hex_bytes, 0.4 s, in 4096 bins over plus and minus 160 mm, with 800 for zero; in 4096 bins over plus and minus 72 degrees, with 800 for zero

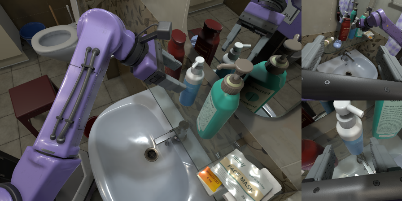R 72 362 305, 76 65 5, 6 1 -100, 64. L -372 219 559, 93 7 -37, -36 -10 -93, 94. Camera 1635, 1 84 54, 100 -1 0

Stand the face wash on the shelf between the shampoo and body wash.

6EE77B4FD7418038A7522800800800800800800000
